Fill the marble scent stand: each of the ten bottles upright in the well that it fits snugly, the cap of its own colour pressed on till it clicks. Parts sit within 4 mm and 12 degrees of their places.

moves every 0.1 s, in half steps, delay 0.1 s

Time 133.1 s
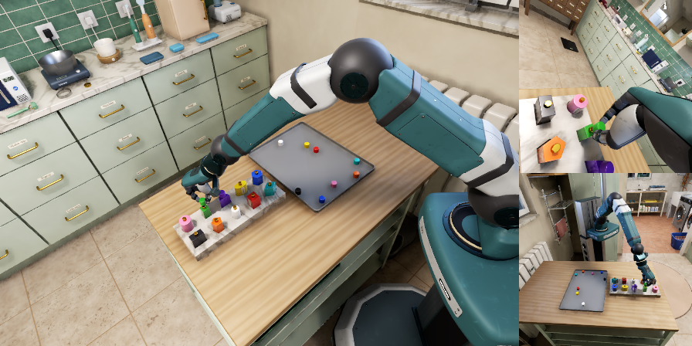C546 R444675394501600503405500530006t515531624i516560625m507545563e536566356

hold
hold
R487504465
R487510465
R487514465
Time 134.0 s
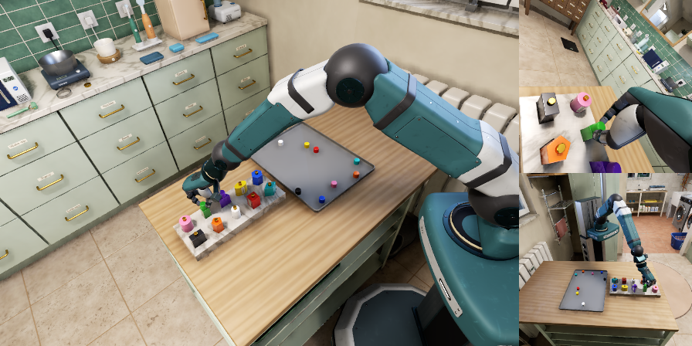C546 R444679394501600503405500530006t515531624i516560625m507545563e534569357

R488512467
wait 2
Rt501509498i502491498
R489508465t500503499i500497499
R489504465t500499500i500501500
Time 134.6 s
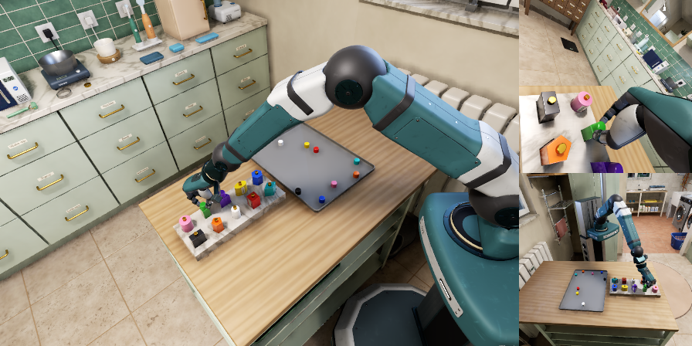C546 R444680394500600503405499530006t515531624i516560626m507545563e534569357

R490500467t500497500i499503500
R491490472t500495500i499505500
R498480479503506496500t500489500i500513500m500501503
R511472498502510498500t500492500i500510500m500499504
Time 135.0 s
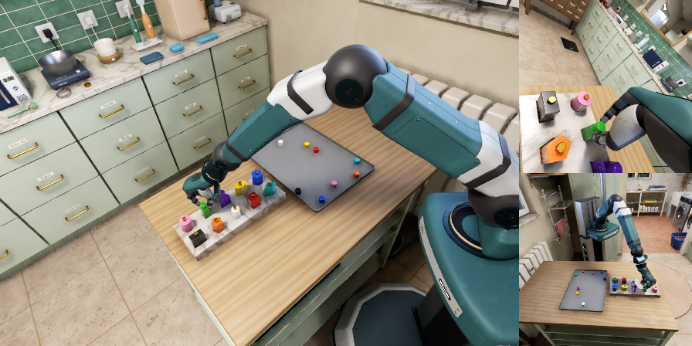C546 R444678395501600503405500530013t515527624i515564626m507545563e535567357

R524474521504514499500t500496500m499499508
R540478545504518499500m499499508
R553484563505522497500
R559490575503524496500
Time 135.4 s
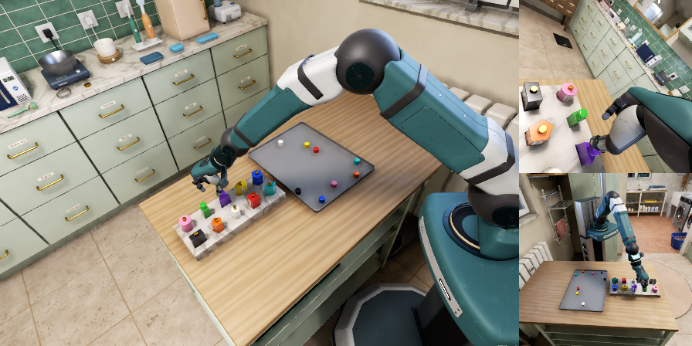C546 R454673407501600503408500539023t515520624i515573626m506543572e542562362

R559496581502526498500m500500502
R561500583504526499500
R563502586505526497500
R562506588503526496500
